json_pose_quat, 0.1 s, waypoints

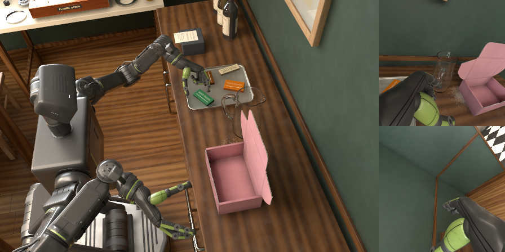R 387 -366 396, 100 -3 -9, -5 -94 -33, 96, tips 15 -12 123, 21 106 124, 4 106 125, -13 107 122, -28 104 102. L 490 204 201, 2 -74 -67, -100 -4 1, 46, tips 15 -5 125, 15 -89 126, 6 -44 74, -10 -40 66, -21 -39 60. Base. Camera 384 -753 1243, 4 60 -80, 99 -14 -6
{"right": {"position": [0.387, -0.366, 0.396], "rotation": [0.106, -0.726, 0.134, -0.667], "gripper": 0.096, "thumb": [0.015, -0.012, 0.123], "index": [0.021, 0.106, 0.124], "middle": [0.004, 0.106, 0.125], "ring": [-0.013, 0.107, 0.122], "little": [-0.028, 0.104, 0.102]}, "left": {"position": [0.490, 0.204, 0.201], "rotation": [0.284, 0.662, -0.632, 0.287], "gripper": 0.046, "thumb": [0.015, -0.005, 0.125], "index": [0.015, -0.089, 0.126], "middle": [0.006, -0.044, 0.074], "ring": [-0.010, -0.040, 0.066], "little": [-0.021, -0.039, 0.060]}, "base": [0.000, 0.000, 0.000]}

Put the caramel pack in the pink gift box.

{"right": {"position": [0.387, -0.367, 0.396]}, "left": {"position": [0.497, 0.235, 0.189], "rotation": [0.229, 0.682, -0.653, 0.236], "thumb": [0.015, -0.005, 0.124]}, "base": [0.000, -0.001, 0.000]}
